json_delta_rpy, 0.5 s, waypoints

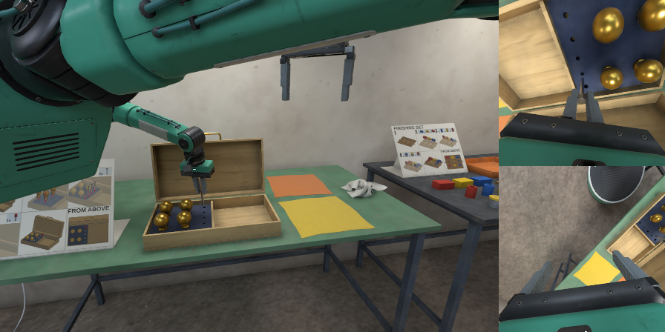R 406 -435 477, 0 0 -100, 0 100 0, 110. L 538 6 130, 21 6 -98, -27 96 1, 16. Base. Camera -116 -583 494, 82 48 -30, 50 -87 -2

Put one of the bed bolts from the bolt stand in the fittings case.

{"right": {"position": {"x": 0.0, "y": -0.4, "z": -0.1}, "rotation": {"roll": 0.0, "pitch": -0.1, "yaw": 0.0}}, "left": {"position": {"x": 0.5, "y": -0.6, "z": -19.7}, "rotation": {"roll": 0.1, "pitch": 0.1, "yaw": -0.1}, "grip": 0.09}}
